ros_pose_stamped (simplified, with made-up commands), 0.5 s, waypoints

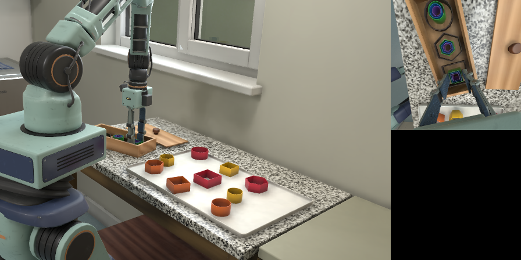R 492 83 46, -1 1 -100, 100 -5 -1, 40. Base. Camera -702 -750 557, 85 43 -31, 47 -88 6
pose: {position: {x: 0.4925, y: 0.0825, z: 0.0457}, orientation: {x: -0.724, y: -0.690, z: 0.000, w: 0.004}}
gripper: {position: 0.0403}
base: {forward: 0.0000, left: 0.0000, turn_left: 0.000}

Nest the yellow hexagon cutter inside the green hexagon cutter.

pose: {position: {x: 0.4916, y: 0.0797, z: 0.0688}, orientation: {x: -0.727, y: -0.687, z: -0.001, w: 0.002}}
gripper: {position: 0.0415}
base: {forward: 0.0004, left: 0.0001, turn_left: 0.000}
